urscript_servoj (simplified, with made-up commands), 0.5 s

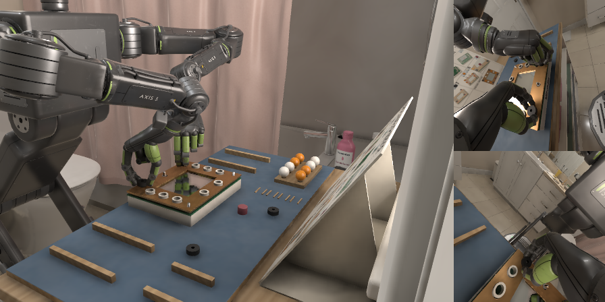R joints 91 18 -105 91 122 -96 -124, 354 -76 66, -1 -1 -100, -97 -24 1, 17, tips 14 31 124, 23 63 125, 6 63 124, -9 40 60, -21 40 54. L joints 91 49 -109 135 51 -49 47, 352 74 68, 0 1 -100, -61 80 1, 17, tips 15 -32 124, 23 -64 125, 6 -63 125, -10 -40 61, -21 -40 55. Torso joints 359. Base. Camera 894 -661 423, -46 82 -34, 87 50 3
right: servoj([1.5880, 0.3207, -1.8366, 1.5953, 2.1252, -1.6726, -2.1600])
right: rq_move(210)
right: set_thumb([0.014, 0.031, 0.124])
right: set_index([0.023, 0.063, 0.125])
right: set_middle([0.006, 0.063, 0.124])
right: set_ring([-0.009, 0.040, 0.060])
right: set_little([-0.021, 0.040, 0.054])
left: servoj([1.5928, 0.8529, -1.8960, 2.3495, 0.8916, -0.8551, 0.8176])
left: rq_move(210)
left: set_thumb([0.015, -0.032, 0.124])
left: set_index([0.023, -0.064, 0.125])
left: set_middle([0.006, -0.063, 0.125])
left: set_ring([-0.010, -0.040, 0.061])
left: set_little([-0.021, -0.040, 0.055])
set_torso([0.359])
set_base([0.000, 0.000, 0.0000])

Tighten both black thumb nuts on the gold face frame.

right: servoj([1.5956, 0.5051, -1.8422, 1.6875, 2.2232, -1.3762, -1.7415])
right: rq_move(250)
right: set_thumb([0.017, 0.047, 0.119])
right: set_index([0.022, 0.057, 0.123])
right: set_middle([0.006, 0.057, 0.122])
right: set_ring([-0.009, 0.040, 0.057])
right: set_little([-0.021, 0.041, 0.052])
left: servoj([1.7852, 0.7938, -2.0916, 2.1325, 1.7451, -0.5647, -0.3895])
left: rq_move(249)
left: set_thumb([0.016, -0.040, 0.122])
left: set_index([0.023, -0.058, 0.123])
left: set_middle([0.006, -0.060, 0.124])
left: set_ring([-0.010, -0.041, 0.057])
left: set_little([-0.021, -0.041, 0.052])
set_base([0.000, 0.000, -0.0002])
